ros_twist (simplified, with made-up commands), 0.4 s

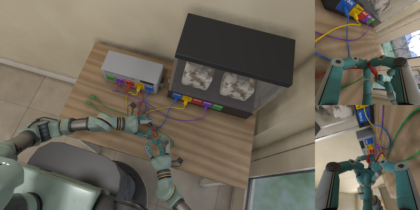R 367 -220 104, 88 46 -13, -42 59 -70, 19, tips 0 -18 133, 15 9 132, -15 9 132. L 427 -189 88, 33 -88 -34, 12 -32 94, 9, tips 0 15 132, 8 -6 131, -10 -7 131. Base. Camera 138 -257 1101, 36 8 -93, 29 -96 4

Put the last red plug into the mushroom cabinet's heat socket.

right_twist: {linear: {x: 0.016, y: 0.022, z: -0.007}, angular: {x: 0.17, y: 0.28, z: -0.02}}
right_gripper: {position: 0.020}
right_thumb: {thumb_x: 0.000, thumb_y: 0.000, thumb_z: 0.000}
right_index: {index_x: 0.000, index_y: 0.000, index_z: 0.000}
right_middle: {middle_x: 0.000, middle_y: 0.000, middle_z: 0.000}
left_twist: {linear: {x: 0.000, y: 0.000, z: 0.000}, angular: {x: 0.00, y: 0.00, z: 0.00}}
left_gripper: {position: 0.000}
left_thumb: {thumb_x: 0.000, thumb_y: 0.000, thumb_z: 0.000}
left_index: {index_x: 0.000, index_y: 0.000, index_z: 0.000}
left_middle: {middle_x: 0.000, middle_y: 0.000, middle_z: 0.000}
cmd_vel: {linear: {x: 0.000, y: 0.000}, angular: {z: 0.000}}
